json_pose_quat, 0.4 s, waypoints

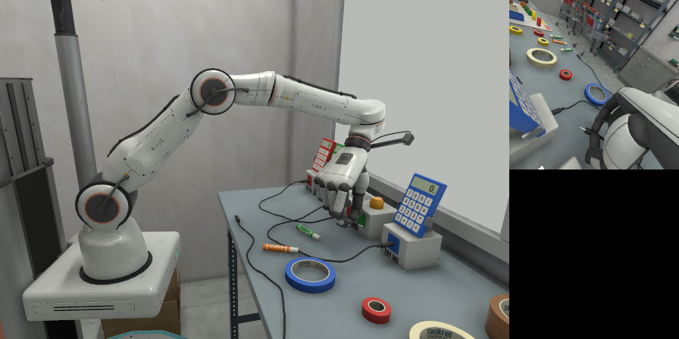R 646 -12 53, 8 -8 -99, -77 -64 -1, 0, tips 23 55 153, 27 79 156, 9 63 89, -14 59 80, -31 59 73. Base. Camera 381 -712 401, 4 96 -27, 100 -4 0
{"arm": {"position": [0.646, -0.012, 0.053], "rotation": [0.018, 0.905, -0.422, 0.052], "gripper": 0.000, "thumb": [0.023, 0.055, 0.153], "index": [0.027, 0.079, 0.156], "middle": [0.009, 0.063, 0.089], "ring": [-0.014, 0.059, 0.080], "little": [-0.031, 0.059, 0.073]}, "base": [0.000, 0.000, 0.000]}

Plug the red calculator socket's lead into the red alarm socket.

{"arm": {"position": [0.645, 0.002, 0.140], "rotation": [0.014, 0.959, -0.279, 0.054], "thumb": [0.028, 0.077, 0.142], "index": [0.031, 0.057, 0.142], "ring": [-0.014, 0.060, 0.080], "little": [-0.030, 0.059, 0.073]}}
